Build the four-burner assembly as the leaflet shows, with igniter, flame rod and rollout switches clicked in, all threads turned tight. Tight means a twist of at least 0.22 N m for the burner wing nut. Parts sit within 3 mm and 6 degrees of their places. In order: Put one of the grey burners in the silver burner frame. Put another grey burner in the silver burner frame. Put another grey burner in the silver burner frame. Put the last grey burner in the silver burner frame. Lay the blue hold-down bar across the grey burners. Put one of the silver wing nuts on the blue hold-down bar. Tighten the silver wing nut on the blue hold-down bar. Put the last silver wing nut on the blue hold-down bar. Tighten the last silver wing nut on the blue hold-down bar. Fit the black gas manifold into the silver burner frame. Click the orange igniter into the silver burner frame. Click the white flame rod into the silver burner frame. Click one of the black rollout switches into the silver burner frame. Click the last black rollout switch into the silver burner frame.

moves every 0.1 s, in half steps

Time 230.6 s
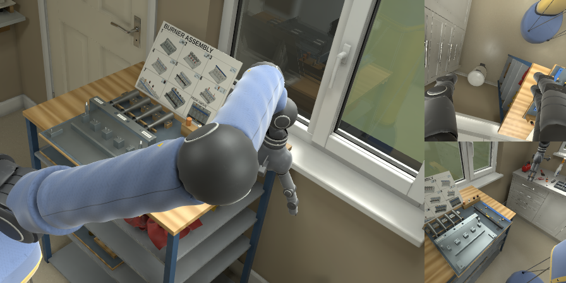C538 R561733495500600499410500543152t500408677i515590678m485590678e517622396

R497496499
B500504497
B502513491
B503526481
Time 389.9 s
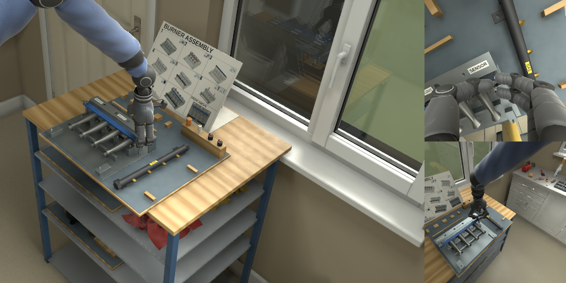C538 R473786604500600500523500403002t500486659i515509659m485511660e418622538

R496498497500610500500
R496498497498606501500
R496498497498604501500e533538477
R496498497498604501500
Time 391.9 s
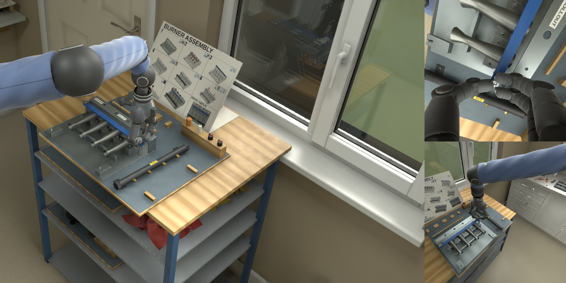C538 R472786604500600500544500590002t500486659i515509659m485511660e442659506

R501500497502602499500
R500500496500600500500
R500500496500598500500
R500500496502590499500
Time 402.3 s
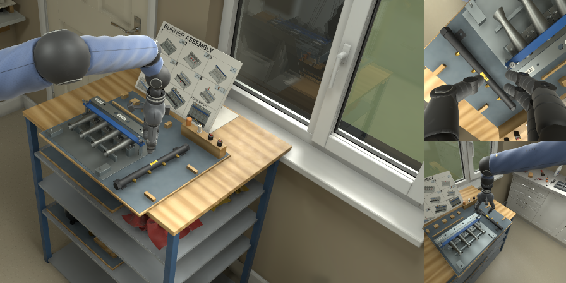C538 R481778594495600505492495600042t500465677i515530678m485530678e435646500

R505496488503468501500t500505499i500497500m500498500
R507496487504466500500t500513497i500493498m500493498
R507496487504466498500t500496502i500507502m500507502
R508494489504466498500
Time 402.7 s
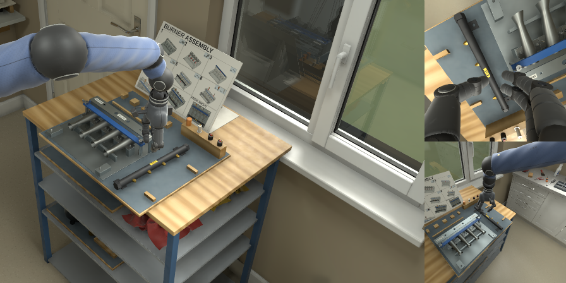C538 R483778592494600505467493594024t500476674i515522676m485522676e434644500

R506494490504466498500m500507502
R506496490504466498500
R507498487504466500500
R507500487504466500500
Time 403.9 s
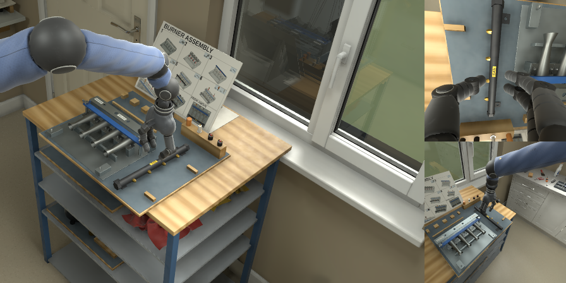C538 R487782588492599507427490568037t500469676i515529678m485529678e432641502

hold
hold
R498498501
hold
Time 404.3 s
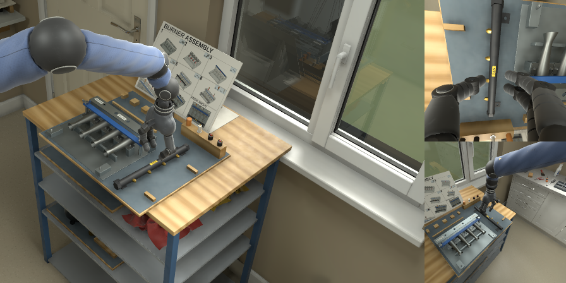C538 R487782589492599507427490568037t500469676i515529678m485529678e433641502

hold
hold
R497512499502500499500
R497530499e513522513
R496542497
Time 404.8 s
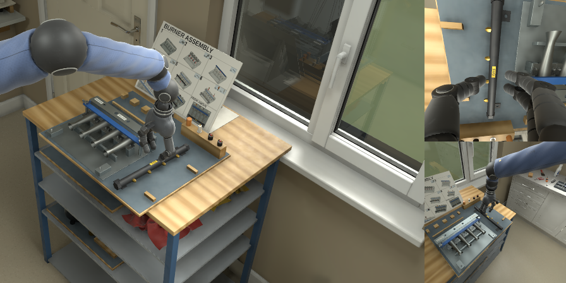C538 R487785589492599507427489568037t500469676i515529678m485529678e433643503

R497542499
R497534499
R499528498t500503500i500498500m500497500
R496524497t500506499i500495499m500495499
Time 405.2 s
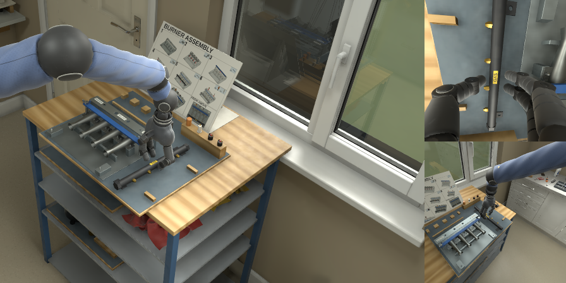C538 R487794589492599507427489568037t500470676i515529678m485529678e436647504

R497520499t500502500i500498500m500498500
R497510499t500507498i500494498m500494498
Rt500499501i500501501m500501501
hold
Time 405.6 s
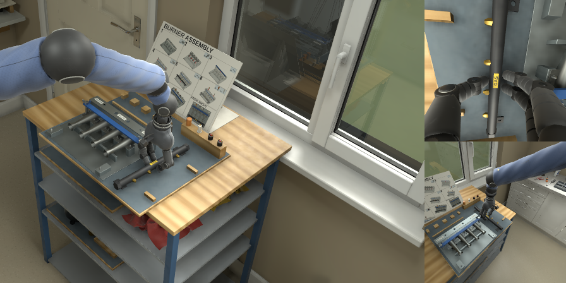C538 R487797589492599507427489568026t500475675i515524677m485524677e437649505

Rt500501501i500498501m500498501
R499498498500498500500t500503501i500495500m500495500
Rm500494500
Rt500504500i500495500m500495500
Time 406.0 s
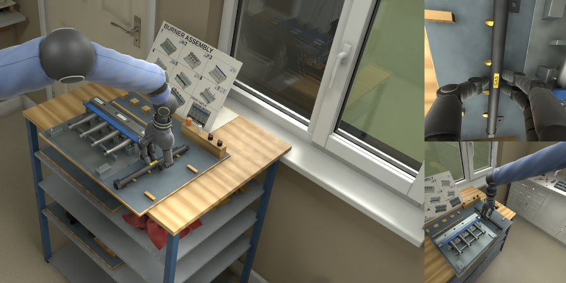C538 R487797589492599507427489567024t500476677i515522678m485522678e437649505

Rt500505500i500499500m500499500
Rt500501500m500498500
Rt500515494i500488495m500487495
Rt500529486i500476490m500475490
Rt500539477i500468485m500467484
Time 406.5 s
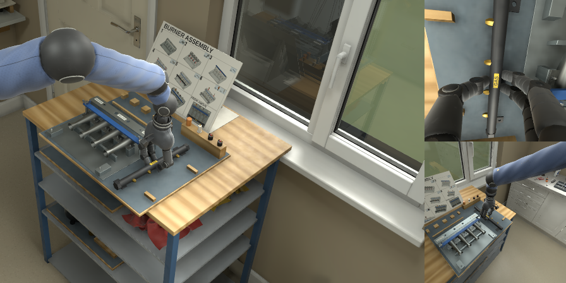C538 R487797589492599507427490567019t500479676i515520678m485520678e437649505

Rt500538478m500468485
hold
R497496499
hold
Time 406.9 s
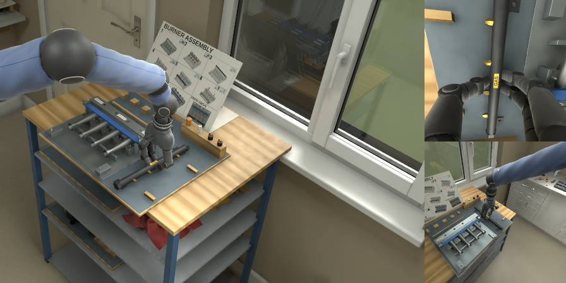C538 R487797589492599507427489567018t500479676i515520677m485519678e437649505

R497492499
R497476499
R496454497
R492434497501496497500
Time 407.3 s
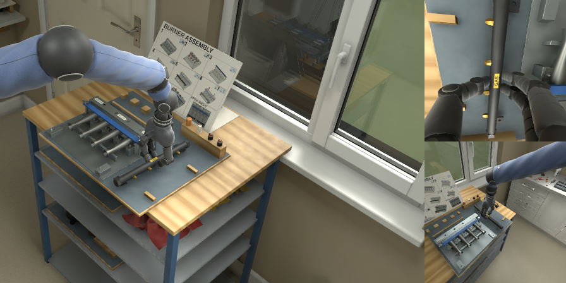C538 R487792589492599507427489567018t500479676i515520677m485519678e436647504

R482422500501490497500
R468418503499482498500
R457422508499472498500
R446442509499464498500
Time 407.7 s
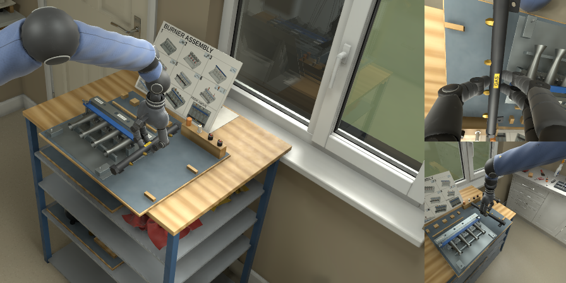C538 R481778590493600506418491557018t500479675i515520677m485519678e429636502

R440464510499460498500
R430484513500452500500
R422492514498446501500
R417500513497446499500
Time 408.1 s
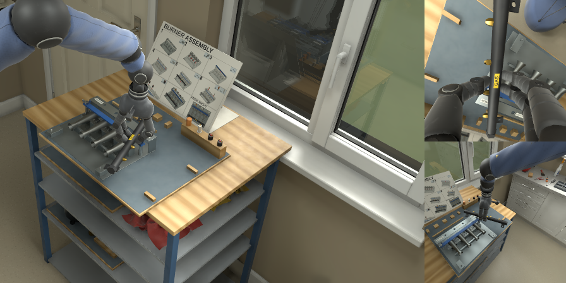C538 R467774593493600503404492526018t500479675i515520677m485519678e424628505

R415504514499446498500
R411506515500440500500
R407510515498436501500
R403512517498436501500
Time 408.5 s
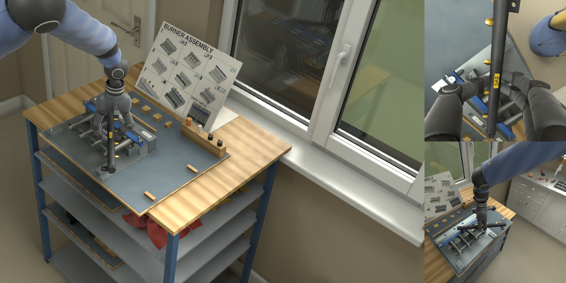C538 R446778597494600498403493476018t500479675i515520677m485519678e421623512

R403512517499436503500
R405510516499436503500e493490548
R409510514499440503500e493492553
R421512513499448503500e499500547
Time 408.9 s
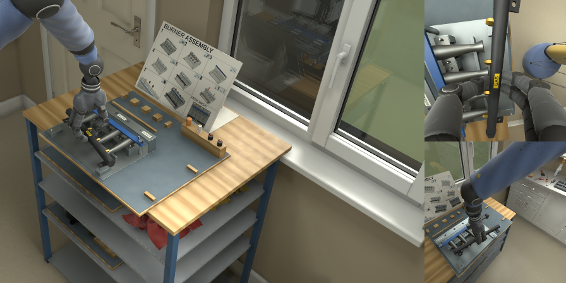C538 R426781601494600494424492436018t500479675i515520677m485519678e418620522

R439514508500460504500e502508539
R462516504500476504500
R482516500501488502500
R493508499
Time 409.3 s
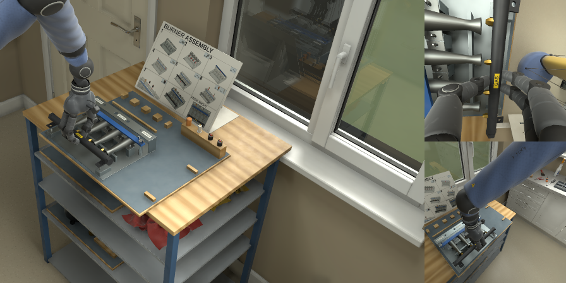C538 R419786602493600493436490424018t500479675i515520677m485519678e419621527

hold
hold
hold
hold
hold
